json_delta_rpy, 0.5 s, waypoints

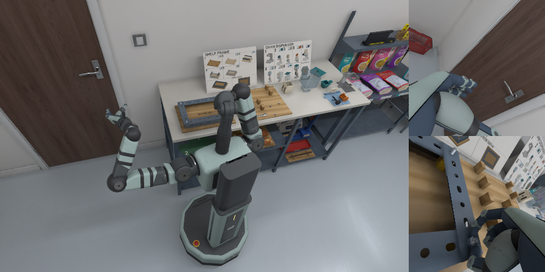R 421 -297 883, -1 0 -100, 48 -88 -1, 0, tips 7 29 90, 21 47 92, 6 37 60, -8 34 53. L 463 396 1182, 93 -38 -5, -34 -88 34, 81, tips 13 10 103, 18 -89 104, 3 -89 105, -11 -90 102. Base. Camera -537 438 2081, 55 -31 -77, -45 -89 4

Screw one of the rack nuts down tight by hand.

{"right": {"position": {"x": 0.6, "y": 1.1, "z": -0.4}, "rotation": {"roll": 0.1, "pitch": -0.1, "yaw": 0.1}, "thumb": {"thumb_x": 8.4, "thumb_y": 4.4, "thumb_z": -3.1}, "index": {"index_x": -4.2, "index_y": -4.9, "index_z": -2.9}, "middle": {"middle_x": 0.0, "middle_y": 0.0, "middle_z": 0.1}, "ring": {"ring_x": 0.0, "ring_y": 0.0, "ring_z": -0.8}}, "left": {"position": {"x": 0.2, "y": 0.3, "z": -0.2}, "rotation": {"roll": 0.1, "pitch": 0.0, "yaw": 0.0}}, "base": {"forward": 0.0, "left": 0.1, "turn_left": 0.0}}
